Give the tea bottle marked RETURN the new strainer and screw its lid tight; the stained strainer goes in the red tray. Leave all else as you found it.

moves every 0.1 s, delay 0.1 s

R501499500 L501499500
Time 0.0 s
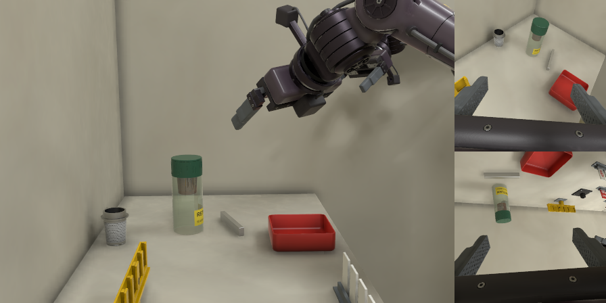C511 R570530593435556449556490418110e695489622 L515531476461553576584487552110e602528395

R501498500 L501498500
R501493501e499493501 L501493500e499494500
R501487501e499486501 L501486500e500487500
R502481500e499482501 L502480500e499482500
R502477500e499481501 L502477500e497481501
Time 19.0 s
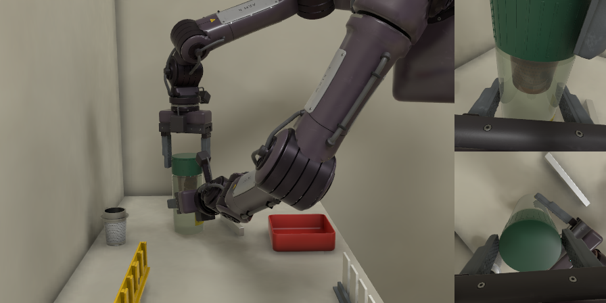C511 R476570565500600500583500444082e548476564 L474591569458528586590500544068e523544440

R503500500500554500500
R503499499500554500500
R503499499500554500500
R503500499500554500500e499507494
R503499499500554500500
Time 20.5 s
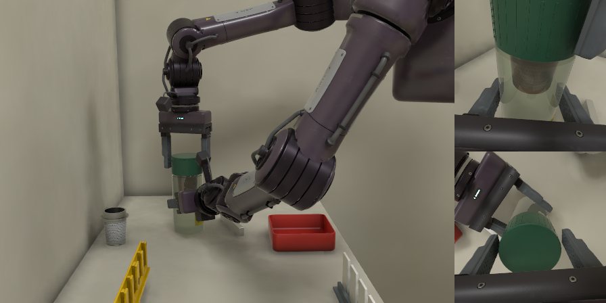C511 R476570564500600500416500555082e548481564 L474591569458528586590500544068e523544440

R503499500500554500500
R503499500500554500500e498503495
R504500499500554500500
R504498500500555500500e500502497
R504499500500555500500e500499496
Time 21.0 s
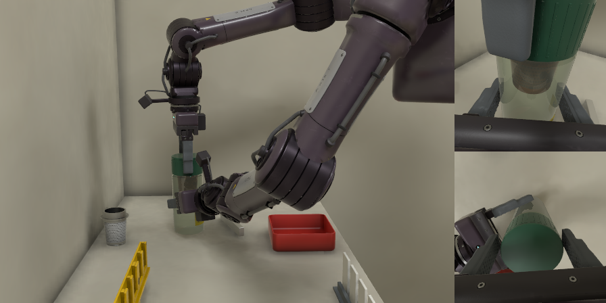C511 R476570564500600500505500600082e548482564 L474591569458528586590500544068e523545440

R502499499500555500500e497502494
R503499499500555500500 Le500500503
R503499500500550500500
R503499500500542501500
R504501499500529500500
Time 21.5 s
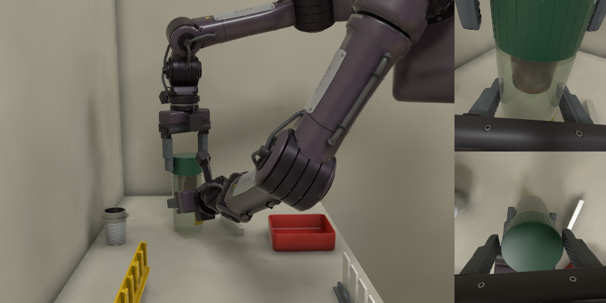C511 R476570564500600500586500550082e548483564 L474591569458527586590500544068e523544440

R503499500500513500500
hold
hold
R503499499500499500460
R503499499500500500460
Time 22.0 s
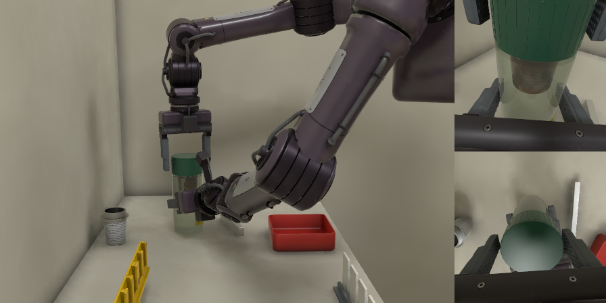C511 R476571565500600500594500533082e548484563 L474591569458527586590500544068e523545440

R504499499500500500460
hold
R503499500500500501460
R502499500500500501490
R502499500500492500490
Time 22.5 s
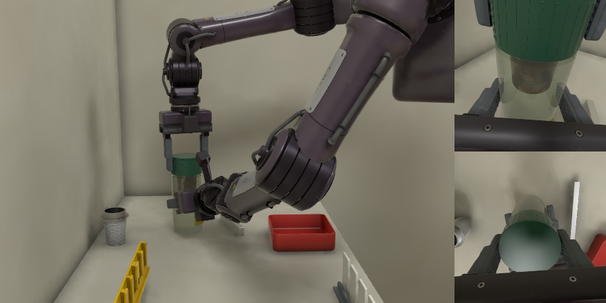C511 R476571565500600500594500533069e548484564 L474591569458528586590500544068e523544440

R502498499500477500490
R502498499500463501500
R502498499500453501500
R502498499500447501500
R502498499500445501500
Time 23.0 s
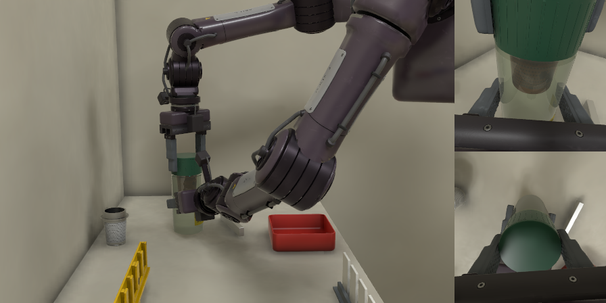C511 R476570565500600500558500582069e548481564 L474591569458528586590500544068e523545440

R502498499500445501500
R501498499500445500500e497489494
R501498498500445500500 Le499499503
R501497498500446501500e499493496
R502498498499446501500e499501498
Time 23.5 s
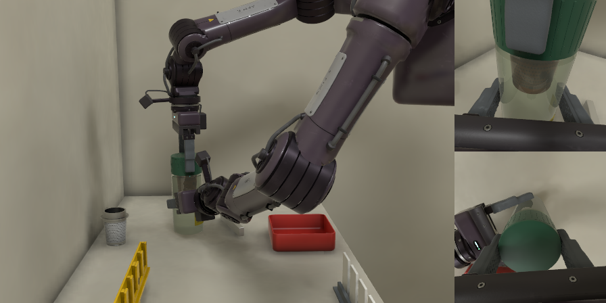C511 R476570565501600500458500591069e548475564 L474591568458527586590499544068e524544440

R502499499499445500500e498504496 Le499500503
R502498499499445500500e498503496
R502498498500445500500e498502496
R501497497500445501500e499501497
R502497498499445500500e497504497
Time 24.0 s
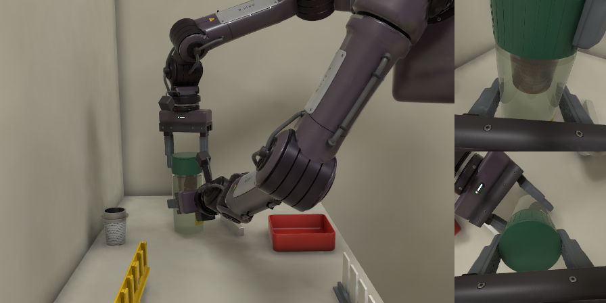C511 R476570565501600501400500509069e548475564 L474591569458527587590499544068e524544440

R502498498499446500500
R502498498499446500500e498502496
R502497498500445500500e498505497
R502498498499445500500
R502498498499445500500e498501497
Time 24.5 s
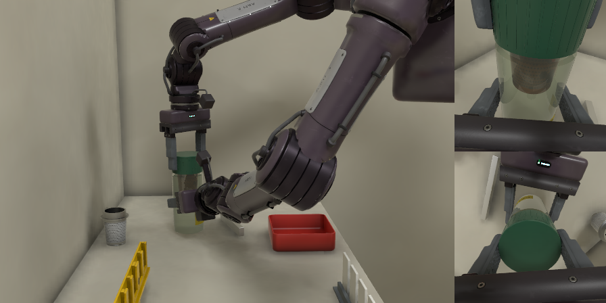C511 R476570565501600501442501419069e548474564 L475591569458527587590499544068e524545440

R502497498500446501500e500504499
R503498498499446500500e498504499
R502498499499445500500e498503497
R502497499500445500500e498502497
R502497499500446500500e498502497
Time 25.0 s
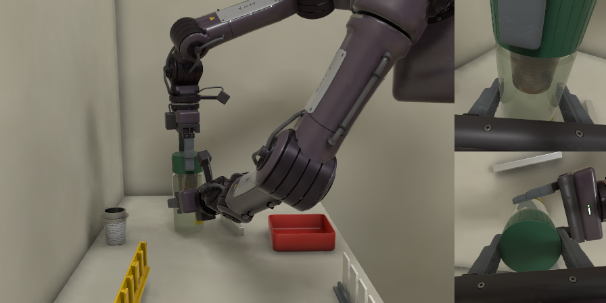C511 R476569565500600501541500409069e548474564 L474591569458527587590500544068e524544440

R502497499499445500500e498501498
R502497499499445500500e498502498
R502497499500446500500
R502497499499446500500
R502497499499449501500
